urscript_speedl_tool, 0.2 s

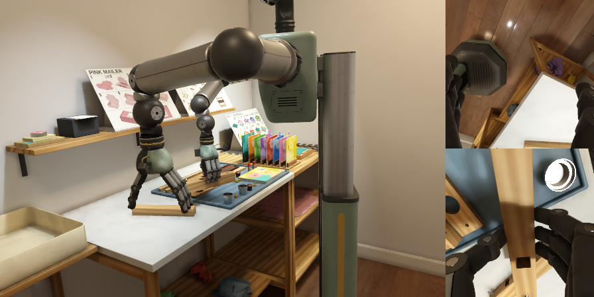R -83 442 1465, 0 100 0, 52 1 -85, 26, tips 0 -21 144, 23 22 146, 0 22 146, -23 22 146. L -181 323 863, 1 100 0, -98 1 19, 126, tips 0 76 145, 23 -74 147, 0 -74 147, -23 -74 147. Base. Camera 560, -1 21 98, 100 6 0

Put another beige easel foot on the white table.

speedl(in_tool([-0.254, 0.115, 0.002, -0.01, -0.01, 0.89]), a=5) # right
rq_move(232) # right
set_thumb([0.000, 0.000, 0.000]) # right
set_index([0.000, 0.000, 0.000]) # right
set_middle([0.000, 0.000, 0.000]) # right
set_ring([0.000, 0.000, 0.000]) # right
speedl(in_tool([0.002, -0.004, -0.001, 0.00, 0.00, 0.00]), a=5) # left
rq_move(0) # left
set_thumb([0.000, 0.000, 0.000]) # left
set_index([0.000, 0.000, 0.000]) # left
set_middle([0.000, 0.000, 0.000]) # left
set_ring([0.000, 0.000, 0.000]) # left
set_base([0.000, 0.000, 0.00])
